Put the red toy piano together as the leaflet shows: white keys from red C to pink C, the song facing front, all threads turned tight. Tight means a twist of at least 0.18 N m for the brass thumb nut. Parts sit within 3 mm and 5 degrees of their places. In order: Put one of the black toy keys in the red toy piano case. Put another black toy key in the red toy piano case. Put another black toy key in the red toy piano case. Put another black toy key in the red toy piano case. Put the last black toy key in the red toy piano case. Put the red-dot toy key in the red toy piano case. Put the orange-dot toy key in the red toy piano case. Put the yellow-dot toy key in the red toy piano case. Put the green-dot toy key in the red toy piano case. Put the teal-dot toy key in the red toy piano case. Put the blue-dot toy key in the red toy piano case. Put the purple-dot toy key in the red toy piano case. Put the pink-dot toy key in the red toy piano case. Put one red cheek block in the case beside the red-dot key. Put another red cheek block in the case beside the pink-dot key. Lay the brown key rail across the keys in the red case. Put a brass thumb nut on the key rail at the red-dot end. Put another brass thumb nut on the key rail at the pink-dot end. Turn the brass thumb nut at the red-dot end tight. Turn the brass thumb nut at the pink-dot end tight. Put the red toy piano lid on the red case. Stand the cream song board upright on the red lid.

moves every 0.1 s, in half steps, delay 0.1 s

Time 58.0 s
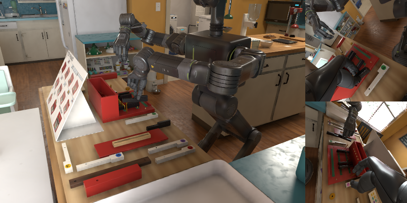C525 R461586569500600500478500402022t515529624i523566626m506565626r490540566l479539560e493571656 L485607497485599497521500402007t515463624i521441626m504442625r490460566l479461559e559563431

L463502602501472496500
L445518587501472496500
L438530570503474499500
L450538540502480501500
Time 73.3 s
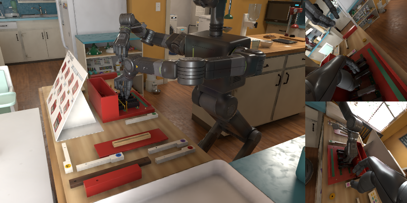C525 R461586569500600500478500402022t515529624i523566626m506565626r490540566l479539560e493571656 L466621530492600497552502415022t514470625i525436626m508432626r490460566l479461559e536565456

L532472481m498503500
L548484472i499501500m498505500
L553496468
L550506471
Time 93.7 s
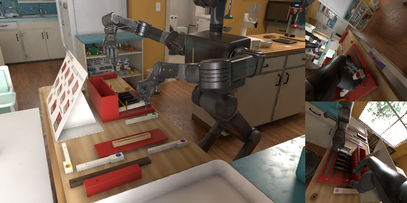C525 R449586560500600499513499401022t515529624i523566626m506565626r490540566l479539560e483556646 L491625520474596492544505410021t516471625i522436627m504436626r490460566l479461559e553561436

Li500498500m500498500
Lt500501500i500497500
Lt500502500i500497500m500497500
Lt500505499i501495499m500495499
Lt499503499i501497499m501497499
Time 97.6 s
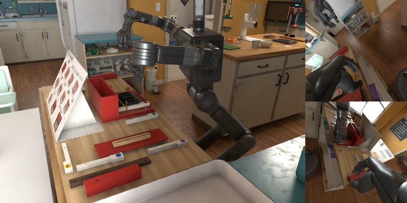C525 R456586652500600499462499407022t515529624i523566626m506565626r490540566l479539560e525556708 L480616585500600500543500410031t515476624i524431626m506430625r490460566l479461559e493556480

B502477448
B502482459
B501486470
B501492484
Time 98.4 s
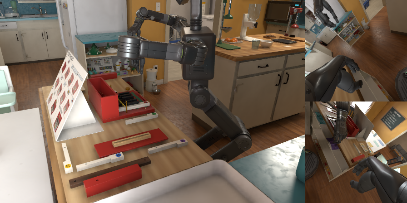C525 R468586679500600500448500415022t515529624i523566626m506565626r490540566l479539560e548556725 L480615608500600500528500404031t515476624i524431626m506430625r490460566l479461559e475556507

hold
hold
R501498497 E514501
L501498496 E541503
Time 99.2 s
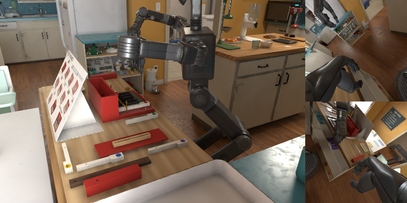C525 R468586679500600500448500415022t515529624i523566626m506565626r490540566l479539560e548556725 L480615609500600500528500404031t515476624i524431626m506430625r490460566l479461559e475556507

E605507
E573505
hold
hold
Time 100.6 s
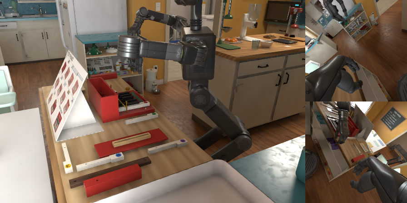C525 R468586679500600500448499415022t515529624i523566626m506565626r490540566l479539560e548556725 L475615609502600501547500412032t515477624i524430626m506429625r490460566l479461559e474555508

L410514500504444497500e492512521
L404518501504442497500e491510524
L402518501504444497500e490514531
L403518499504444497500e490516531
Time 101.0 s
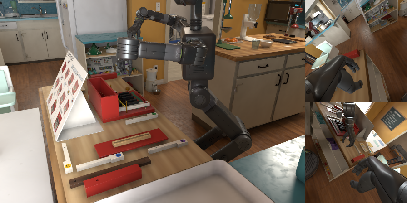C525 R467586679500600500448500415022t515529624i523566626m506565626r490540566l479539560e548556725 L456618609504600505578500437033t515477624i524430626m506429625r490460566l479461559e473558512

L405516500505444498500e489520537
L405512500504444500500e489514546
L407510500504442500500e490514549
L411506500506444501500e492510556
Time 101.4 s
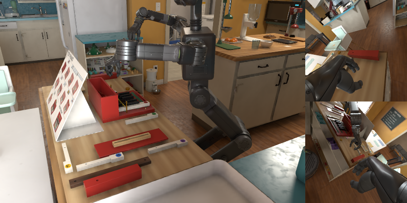C525 R467586679500600500448500415022t515529624i523566626m506565626r490540566l479539560e548556725 L436621610503600509596500471033t515477624i524430626m506429625r490460566l479461559e471561519

L416504500506444501500
L423500499505444503500
L429502500505444503500
L436500501505442503500
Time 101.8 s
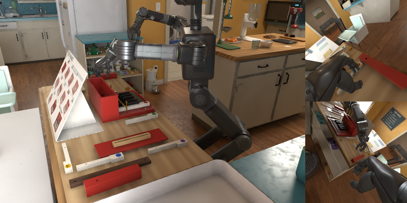C525 R467586679500600500448500415022t515529624i523566626m506565626r490540566l479539560e548556725 L419622610499599513599500511033t515477624i524430626m506429625r490460566l479461559e470564529

L443500500505444503500
L460504501504456502500
L476510500504466502500
L490506498501482503500
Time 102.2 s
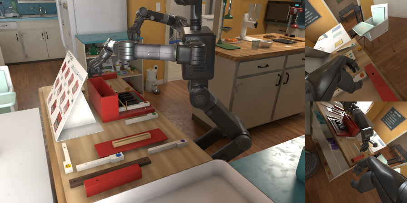C525 R467586679500600500448500415022t515529624i523566626m506565626r490540566l479539560e548556725 L408624611493599515590499544033t515477624i524430626m506429625r490460566l479461559e470567542

hold
hold
L503498499500500500500
L503498499
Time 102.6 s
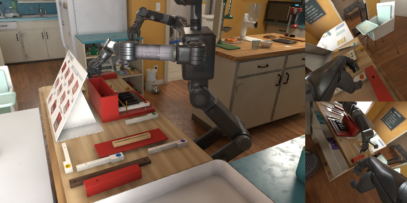C525 R467586679500600500448500415022t515529624i523566626m506565626r490540566l479539560e548556725 L407624611491599515587500549033t515477624i524430626m506429625r490460566l479461559e470568545

hold
hold
hold
L501512498e501522503
L501526498e502538501
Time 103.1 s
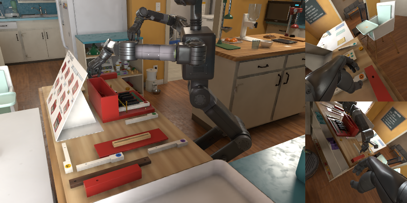C525 R467586679500600500448499415022t515529624i523566626m506565626r490540566l479539560e548556725 L407624611491599515587500549033t515477624i524430626m506429625r490460566l479461559e470568546

L501536498
L501530498
L501518498e504522502
hold
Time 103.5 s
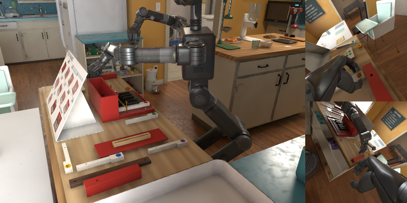C525 R467586679500600500448500415022t515529624i523566626m506565626r490540566l479539560e548556725 L407631611492599515587500549033t515477624i524430626m506429625r490460566l479461559e470574546

L502498496502500501500
hold
hold
Lt501490500i497509499m498509500
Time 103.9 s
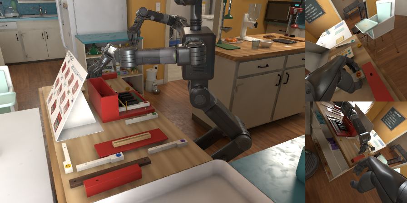C525 R467586679500600500448499415022t515529624i523566626m506565626r490540566l479539560e548556725 L407632611491598515587500549033t515477624i524430626m506429625r490460566l479461559e471576545

hold
Li498507500
Lt500494500i499506500
Lt501490499i499509499m499506498
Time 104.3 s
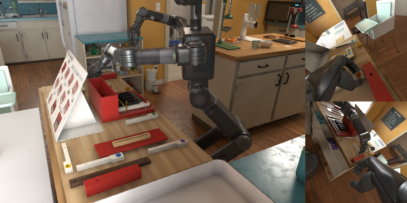C525 R467586679500600500448499415022t515529624i523566626m506565626r490540566l479539560e548556725 L407632611491598515587500549021t516472625i521436626m504436626r490460566l479461559e471576545

Lt501486498i499512498m499507498
Lt501483496i499514496m500509497
Lt502480493m501509496
Lt501480493i500510496m502509495
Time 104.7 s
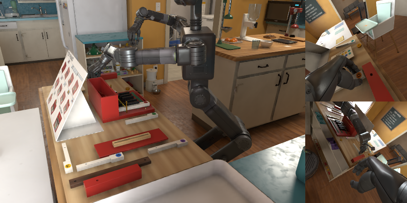C525 R467586679500600500448499415022t515529624i523566626m506565626r490540566l479539560e548556725 L407631611491598516587500549019t516471626i521437627m503437626r490460566l479461559e471576545

hold
hold
hold
L509476495
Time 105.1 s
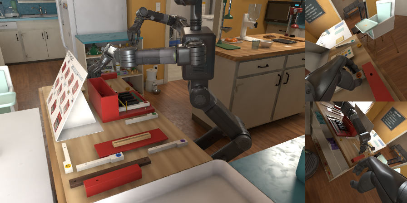C525 R467586679500600500448499415022t515529624i523566626m506565625r490540566l479539560e548556725 L407632611491598515587500549019t516471625i521437626m505437625r490460566l479461559e471576545

L519454491
L542434482500506500500
L566430473500512500500
L582432461502524501500e497462412
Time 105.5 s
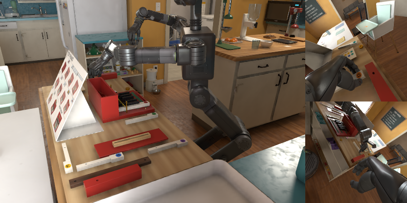C525 R467586679500600500448499415022t515529624i523566626m506565626r490540566l479539560e548556725 L411624610492598516588500548019t516471625i521437626m505437625r490460566l479461559e470573541

L589440451504536502500e504464393
L591450443502544501500
L590456441503548499500
L590460436503548499500
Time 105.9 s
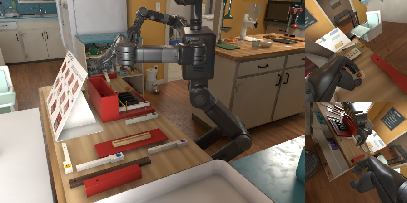C525 R468586679500600500448499415022t515529624i523566626m506565626r490540566l479539560e548556725 L428613601494598519596501528019t516471625i521437626m505437625r490460566l479461559e470566520

L587464433504550500500
L587470428504550500500e552492381
L585472423503550499500
L580474418504550497500
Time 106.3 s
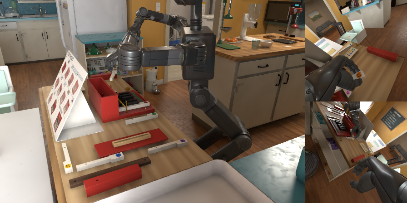C525 R467586679500600500448499415022t515529624i523566626m506565626r490540566l479539560e548556725 L446606588500598522600501494019t516471625i521437626m505437625r490460566l479461559e478565496

L578476415504552497500
L575482411505552498500
L571484410505552498500
L568488406504552497500
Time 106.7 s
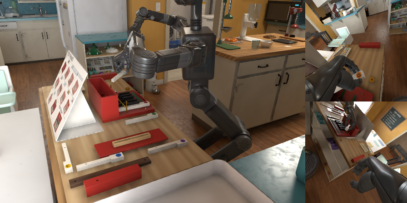C525 R468586679500600500448499415022t515529624i523566626m506565626r490540566l479539560e548556725 L462601572509597522592501460019t516471625i521437626m505437625r490460566l479461559e495566473

L563492404504550497500
L559498402504550497500
L554502399504550497500
L549510399504550497500
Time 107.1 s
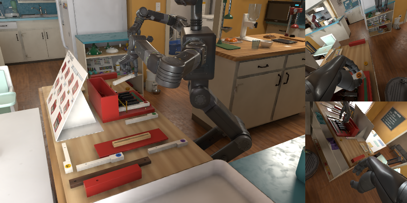C525 R468586679500600500448499415022t515529624i523566626m506565626r490540566l479539560e548556725 L475600553518596520573501431019t516471625i521437626m505437625r490460566l479461559e520568457

L545520400504548497500
L536536404502538496500
L528550418502526496500
L517552444499514497500
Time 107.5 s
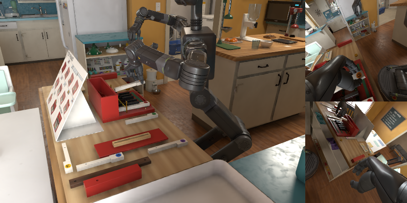C525 R468585679500600500448499415022t515529624i523566626m506565626r490540566l479539560e548556725 L485604533524596515548502412019t516471625i521437626m505437625r490460566l479461559e539568452

L507544470
L501526489
L499510497500500500500
hold
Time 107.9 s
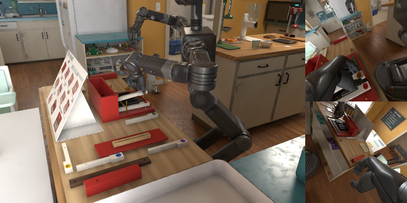C525 R468585679500600500448499415022t515529624i523566626m506565626r490540566l479539560e548556725 L487613525526596513542501409019t516471625i521437626m505437625r490460566l479461559e545568451

hold
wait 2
L497500501
L496500503
hold
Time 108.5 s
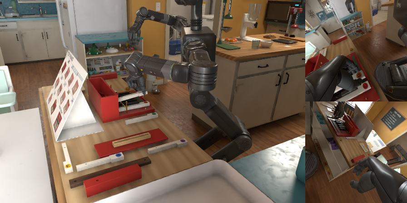C525 R468585679499600500448500415022t515529624i523566626m506565626r490540566l479539560e548556725 L487613525526596514542501409019t516471625i521437626m505437625r490460566l479461559e545568451

hold
hold
L498502499501498498500
L498504499504496497500
L498504499504496497500
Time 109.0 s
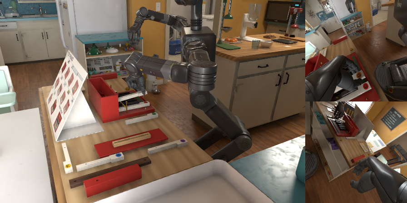C525 R468585679500600500448500415022t515529624i523566626m506565626r490540566l479539560e548556725 L487614525527595514543501410019t516471625i521437626m505437625r490460566l479461559e545568451

L498504499
L497504501501498498500
L497506501
L498506499
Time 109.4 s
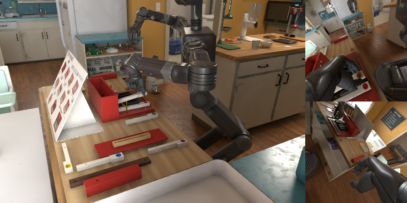C525 R468585679500600500448500415022t515529624i523566626m506565626r490540566l479539560e548556725 L487615525528595516545502411019t516471625i521437626m505437625r490460566l479461559e545568451

L498506499
L500506500
L500508500499500502500
L504514502496500509500
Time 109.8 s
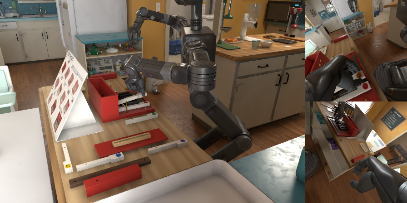C525 R468585679500600500448500415022t515529624i523566626m506565626r490540566l479539560e548556725 L487616525528595516545502411019t516471625i521437626m505437625r490460566l479461559e545568451

L505522503493500514500
L505520504495500511500
L501516503497498505500
L497516501
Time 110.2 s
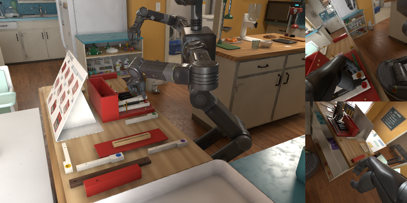C525 R468585679499600500448499415022t515529624i523566626m506565626r490540566l479539560e548556725 L487620526521597513545502411019t516471625i521437626m505437625r490460566l479461559e547567451

L498516499
L497512501
hold
L500502500
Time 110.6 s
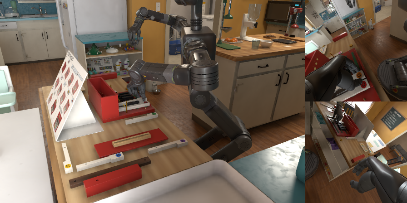C525 R468585679500600500448500415022t515529624i523566626m506565626r490540566l479539560e548556725 L487623526521597513546502411019t516471625i521437626m505438625r490460566l479461559e547568451

hold
hold
Lt499498499i500501499m499500500
Lt500501500i500501500m500501500
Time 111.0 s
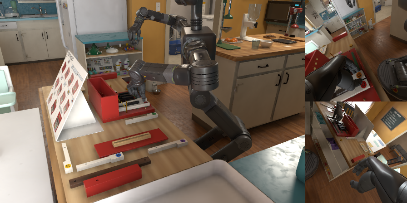C525 R468585679499600500448499415022t515529624i523566626m506565626r490540566l479539560e548556725 L487623526521597513546502411019t516471625i521437626m505437625r490460566l479461559e547568451

Li500499500m500499500
Lt500501500i500499500
Lt500502500i500498500m500498500
Lt500503500i499498500m500498500
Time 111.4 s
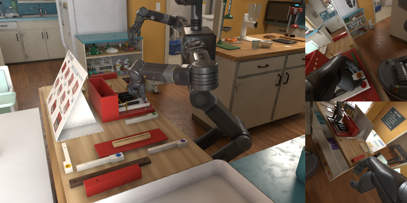C525 R468585679500600500448499415022t515529624i523566626m506565626r490540566l479539560e548556725 L487623526521597513546502411022t516473625i521435626m504436625r490460566l479461559e547568451

Lt499506500i500495500m501494500
Li502496500m501495500
Lt498505499i502498499m501498500
Li502500499m501500500
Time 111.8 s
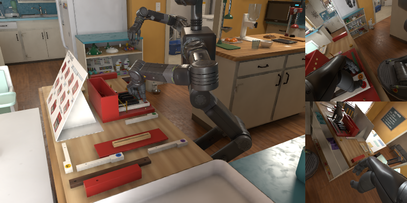C525 R468585679500600500448499415022t515529624i523566626m506565626r490540566l479539560e548556725 L487623526521597513546502411030t516475625i522431626m505430625r490460566l479461559e547568451

hold
L498500499
L498496499t499501500
L498488499t499500500
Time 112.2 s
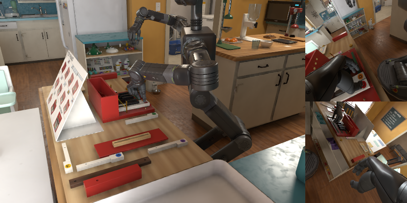C525 R468585679499600500448499415022t515529624i523566626m506565626r490540566l479539560e548556725 L487623526521597513546502411033t515478624i524431625m506430625r490460566l479461559e547568451

L498476499t500498501
L500466500
L499460493
L496458476
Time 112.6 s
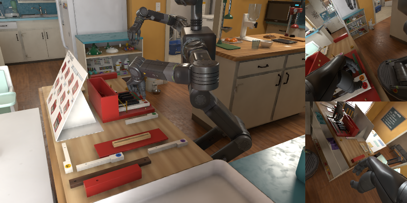C525 R468585679500600500448500415022t515529624i523566626m506565626r490540566l479539560e548556725 L487618526521597513546502411031t515477625i524431625m506430625r490460566l479461559e547567451

L489460448500494500500e529502496
L483466419499482502500
L479472399498470504500
L477478390496462503500
